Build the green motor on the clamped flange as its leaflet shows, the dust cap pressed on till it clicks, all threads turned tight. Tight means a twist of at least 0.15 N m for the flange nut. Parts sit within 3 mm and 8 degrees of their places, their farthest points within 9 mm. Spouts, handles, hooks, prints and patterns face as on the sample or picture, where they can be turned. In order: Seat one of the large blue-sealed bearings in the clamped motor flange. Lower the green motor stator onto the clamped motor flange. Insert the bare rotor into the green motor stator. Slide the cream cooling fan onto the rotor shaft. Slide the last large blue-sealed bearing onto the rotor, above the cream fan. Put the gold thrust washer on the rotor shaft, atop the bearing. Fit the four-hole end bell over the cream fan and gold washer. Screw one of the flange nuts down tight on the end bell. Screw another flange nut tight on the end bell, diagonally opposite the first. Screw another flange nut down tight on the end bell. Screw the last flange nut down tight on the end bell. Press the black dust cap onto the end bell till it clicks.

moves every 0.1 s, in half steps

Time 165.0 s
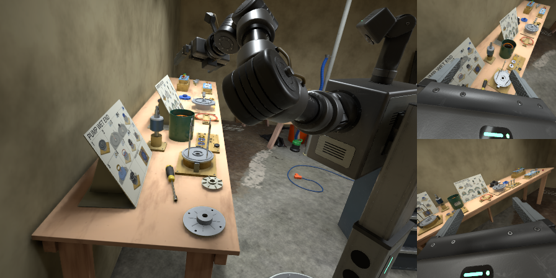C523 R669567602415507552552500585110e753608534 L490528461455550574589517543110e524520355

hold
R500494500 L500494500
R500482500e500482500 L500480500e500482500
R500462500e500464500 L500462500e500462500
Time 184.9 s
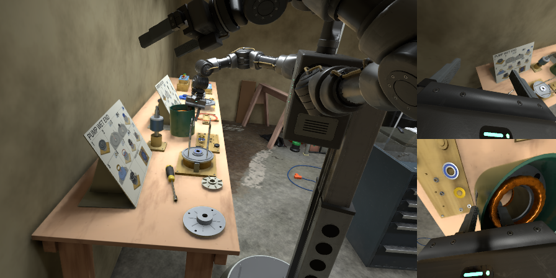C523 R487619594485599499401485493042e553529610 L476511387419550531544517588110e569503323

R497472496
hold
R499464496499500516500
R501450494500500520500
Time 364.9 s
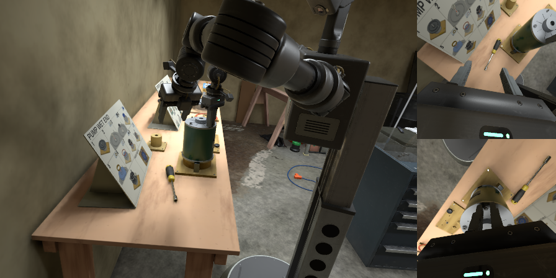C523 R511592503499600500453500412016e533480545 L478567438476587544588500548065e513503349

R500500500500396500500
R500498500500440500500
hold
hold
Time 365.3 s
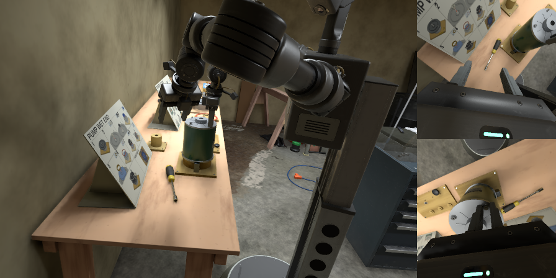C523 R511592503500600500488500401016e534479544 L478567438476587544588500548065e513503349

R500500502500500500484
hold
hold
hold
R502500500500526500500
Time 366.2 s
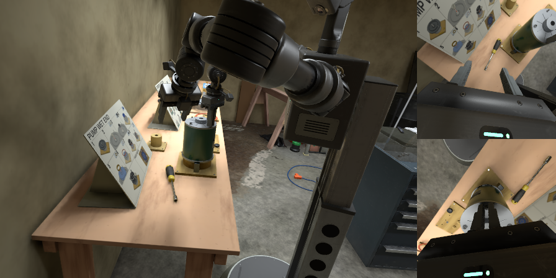C523 R511592503500600500445500416010e533481546 L478567438476587544588500548065e513503349

R502500500500630500500e490522519
R500500500498630500500
R500500500498630500500e493518516
R500500500500628500500
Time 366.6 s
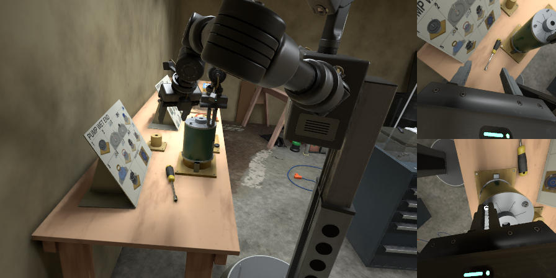C523 R511592503500600500400500495010e531485550 L478567438476587544588500548065e513503349

R500500500500628500500
R500500500500628500500
R500500500500628500500
R500500500500630500500e492520512
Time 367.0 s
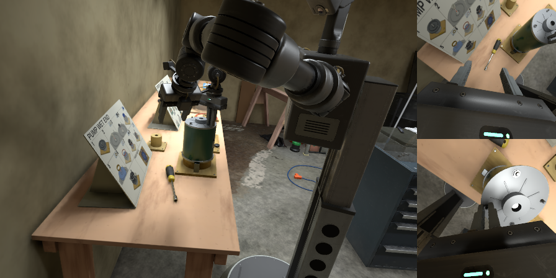C523 R511592503500600500429500570010e530489553 L478567438476587544588500548065e513503349

R500500500500630500500
R500500500500628500500
R500500500500628500500e494520509
R502500500500606500500
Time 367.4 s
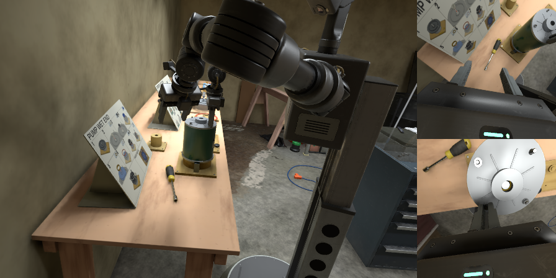C523 R511592503500600500503500600009e528493555 L478567438476587544588500548065e513503349

R502500500500562500500
hold
hold
hold
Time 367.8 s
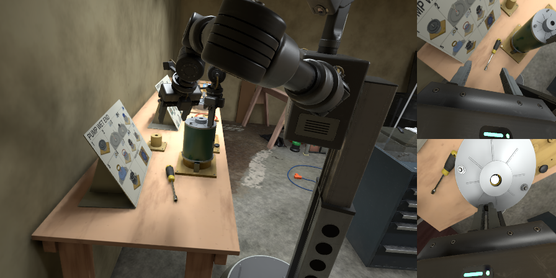C523 R511592503500600500529500596010e528494556 L478567438476587544588500548065e513503349

R500500500500502500510
R500500500500502500509
hold
hold
hold
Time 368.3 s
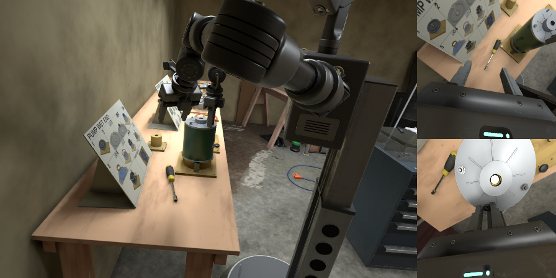C523 R511592503500600500530500595019e528494556 L478567438476587544588500548065e513503349

hold
R502480500
R503460504
R502444518500498500500
R506448538500498500503
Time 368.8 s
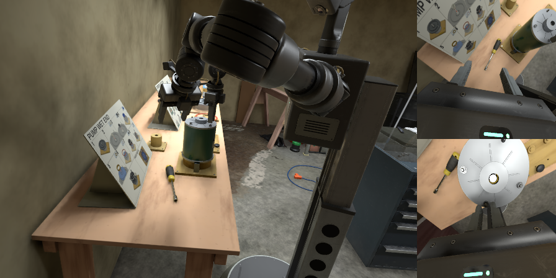C523 R511587504500600500530500595019e530490557 L478567438476587544588500548065e513503349

R508462568500496500500
R509482592500496500500e533482581
R511506610500496498500e533496591
R511522614500496498500e534508593
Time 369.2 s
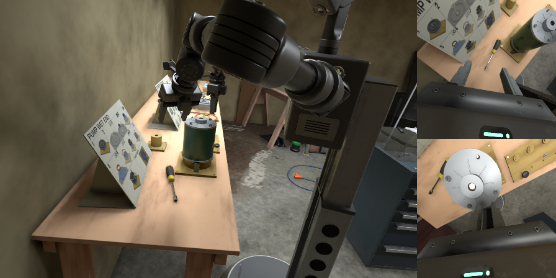C523 R513582519500600500528500596022e536487571 L478567438476587544588500548065e513503349

R511538612500496500500
R512548608500496500500
R511560604500496500500
R510566598500496500500
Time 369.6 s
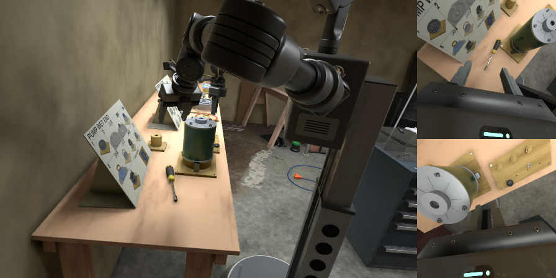C523 R515589537500600500526500597022e542493588 L478567438476587544588500548065e513503349

R510574596502496500500
R509576592502496500500e524550558
R510582588502496500500e523554552
R509582584500496502500e528560555
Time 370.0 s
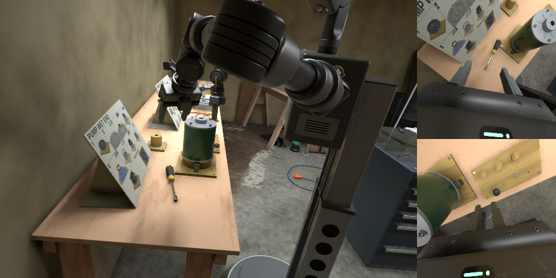C523 R518605557501600500522500597022e547503600 L478567438476587544588500548065e513503349

R509584584500496502500e533576559
R508584586500496502500e539590561
R507584584500496500500e542594557
R508580580500496500500e540572547
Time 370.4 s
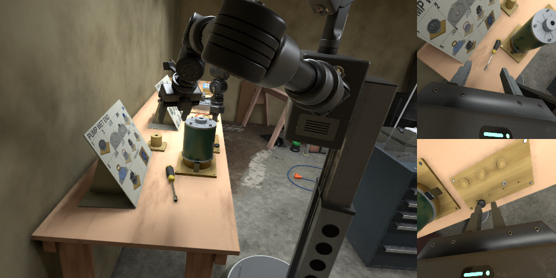C523 R519621573500600500520500598022e554518611 L478567438476587544588500548065e513503349

R508570570500496500500e534552534
R506558560500496502500e530544526
R505542544e527542521
R502528530e517532515
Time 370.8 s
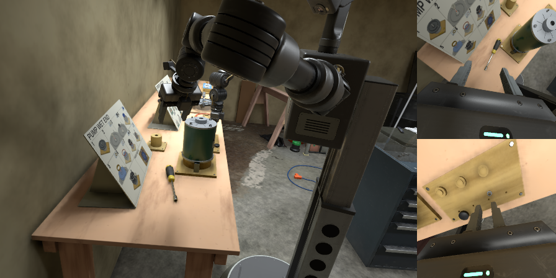C523 R521632584500600500517500598022e560528616 L478567438476587544588500548065e513502349

R501514516e510520508
hold
R500500500
R500500498
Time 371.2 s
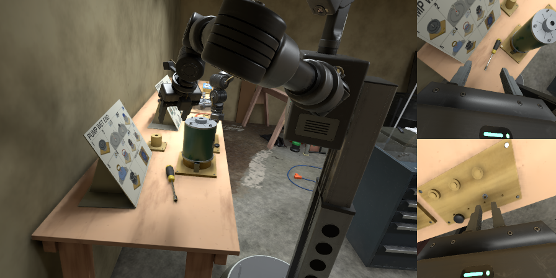C523 R521634587500600500517500598022e562530617 L478567438476587544588500548065e513503349

hold
hold
hold
R492512502
R484524501
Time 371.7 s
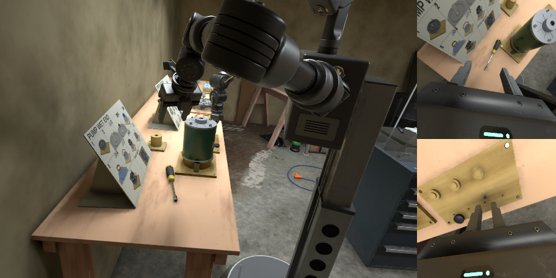C523 R521634587500600500517500598022e561531617 L478567438476587544588500548065e513503349

R482532502
R486532501
R494530501
R498528500
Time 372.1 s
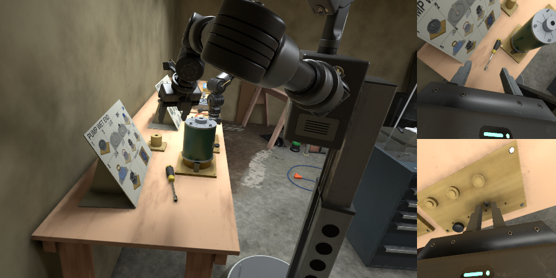C523 R518641587500600500517500598022e559535615 L478567438476587544588500548065e513503349

hold
hold
R500500500
R500500500500500500486
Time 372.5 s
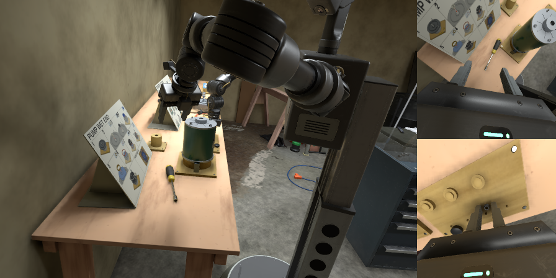C523 R518643587500600500517500598022e558536614 L478567438476587544588500548065e513503349

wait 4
R500500500500500500497
R500500500500500500497
R500500500500500500497
R502500500500500500497
R502500500500500500497
R500488500500496500497
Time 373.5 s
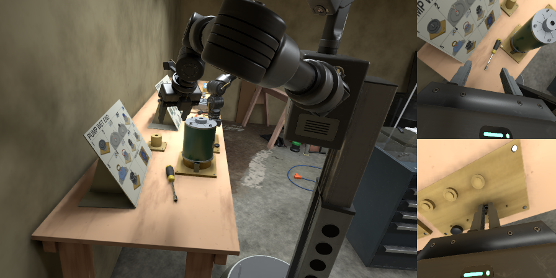C523 R518643587500600500517500598010e558536614 L478567438476587544588500548065e513503349

R500470500500492500497
R497454496500482500497
R496448489500470500497
R492450481500462500497
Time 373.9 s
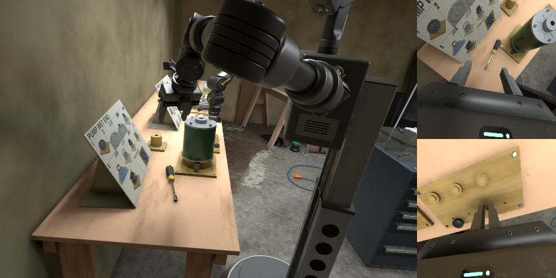C523 R518636586500600500507500600010e559532615 L478567438476587544588500548065e513503349

R490452473500458500497
R488456470500456500497e480460484
R485458468500456500497
R485460468500456500497
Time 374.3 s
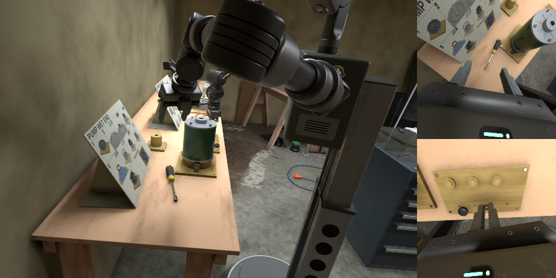C523 R516629582500600500482500598010e556524613 L478567438476587544588500548065e513502349

R487462466500456498497
R487462466500456500497
R486462464500456500497
R484462464500456500497
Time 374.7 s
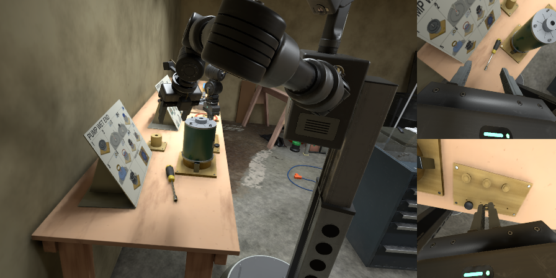C523 R512620575500600500452500588010e552519609 L478567438476587544588500548065e513502349

R484464462500456498497
R484464462500458500497
R484464462500456500497
R484464462500456500497
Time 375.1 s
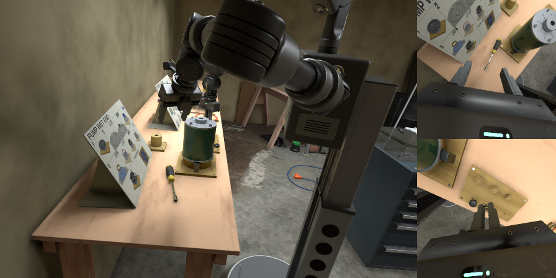C523 R509614568500600500429500571010e548514605 L478567438476587544588500548065e513502349

R484464462500456500497
R486464462500458500497
R486464462500458500497e483464469
R484464462500456500497
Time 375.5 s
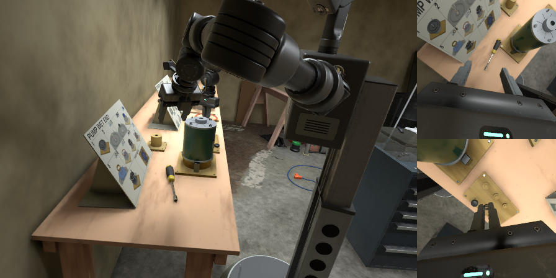C523 R507608562500600500414500551010e545508599 L478567438476587544588500548065e513502349

R484462462500456500497
R484462462500456500497
R484464462500456500497
R484466464500456500497
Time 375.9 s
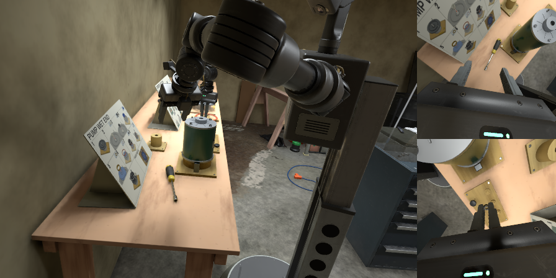C523 R503600554500600500402500521010e542502593 L478567438476587544588500548065e513502349

R484464462500456500497
R484466462498458500497
R483466459498456500497
R483470459500456500497
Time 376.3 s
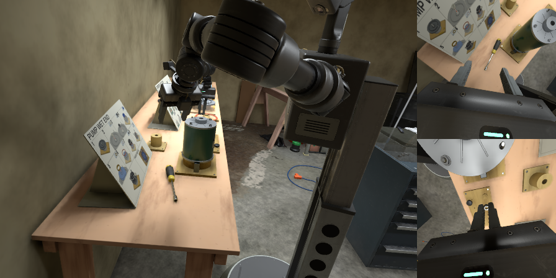C523 R500594547500600500400500493010e539498587 L478567438476587544588500548065e513502349

R483472457500456500497
R480476455500458500497
R480480455500456500497
R480484451500456500497
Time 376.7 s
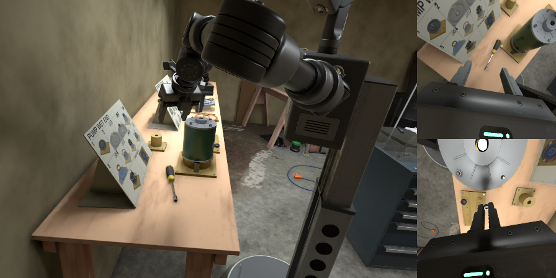C523 R497589540500600500405500469010e536494579 L478567438476587544588500548065e513502349

R479488449500456500497
R479490449500458500497
R480494453500458500497
R483496459500462500497e488488453
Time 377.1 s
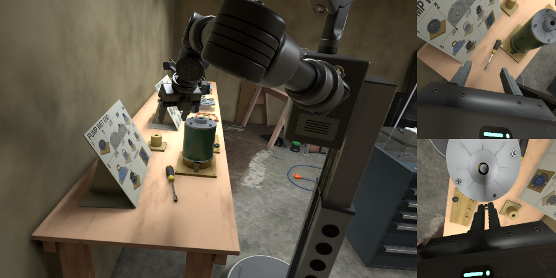C523 R493587530500600500418500443010e533492570 L478567438476587544588500548065e513502349

R487498466500468500497
R491498475500476500497
R496500489500488500497
R497500496498496500497
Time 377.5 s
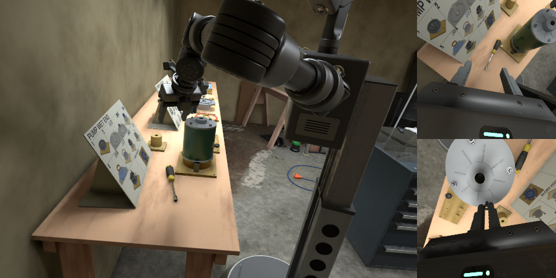C523 R490587524500600500431500428010e531491564 L478567438476587544588500548065e513502349

R500500500498500500497
R500500502500500500497
R500500502500500500497
R500500500500500500497
